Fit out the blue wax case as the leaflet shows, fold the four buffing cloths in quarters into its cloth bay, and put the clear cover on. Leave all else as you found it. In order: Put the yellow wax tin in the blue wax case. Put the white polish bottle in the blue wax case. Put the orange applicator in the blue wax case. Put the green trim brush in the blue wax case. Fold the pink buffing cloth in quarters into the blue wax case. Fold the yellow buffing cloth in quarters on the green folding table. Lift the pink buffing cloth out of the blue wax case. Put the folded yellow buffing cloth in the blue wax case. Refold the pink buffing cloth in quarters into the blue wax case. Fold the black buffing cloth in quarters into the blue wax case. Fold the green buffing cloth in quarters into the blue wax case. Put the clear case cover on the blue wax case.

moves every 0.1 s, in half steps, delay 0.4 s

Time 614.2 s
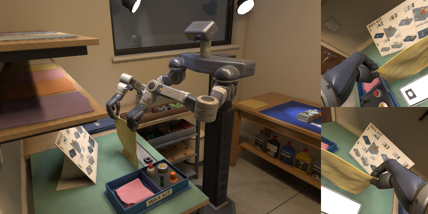C521 R429631559508599488417500445000t514540625i524550625m507552627r490543556l478542551e464620646 L464627510496600507587500549000t516460624i525450626m506452625r490457556l478458551e547584466

hold
hold
hold
hold
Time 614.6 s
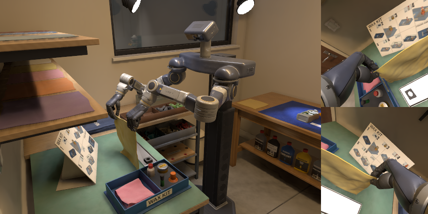C521 R429631559508599488417500445000t514540625i524550625m507552627r490543556l478542551e464620646 L464627510496600507587500549000t516460624i525450626m506452625r490457556l478458551e547584466

hold
R506494501 L504496501
R507488504 L504492503
R509484506 L505490503
R509482508 L507492504
R511480506 L509490504
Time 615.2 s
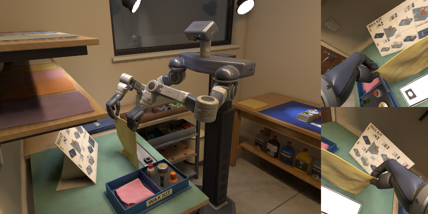C521 R429631559508599488417500445000t514540625i524550625m507552627r490543556l478542551e464619646 L464627510496600507587500549000t516460624i525450626m506452625r490457556l478458551e547584466

R511480506 L509488506e502490498
R513482509 L511490506e502490498
R515484509 L511494506
R516486509 L511494508
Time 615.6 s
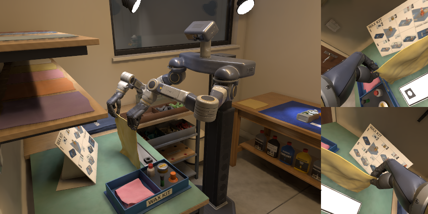C521 R430628561507599488417500445000t514540625i524550625m507552627r490543556l478542551e463618647 L465625511496600507587500549000t516460624i525450626m506452625r490457556l478458551e547583466

R518490510 L511496506
R518492510e498494510 L511496506
R518496510 L513496507
R520496512 L513496507
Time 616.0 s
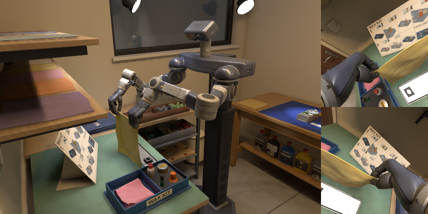C521 R433625562507599488417500445000t514540625i524550625m507552627r490543556l478542551e463617648 L466624512496600507587500549000t516460624i525450626m506452625r490457556l478458551e547582465

R522496512 L511498506
R522496511 L511498506
R518496510 L511498506
R515498509 L509498504
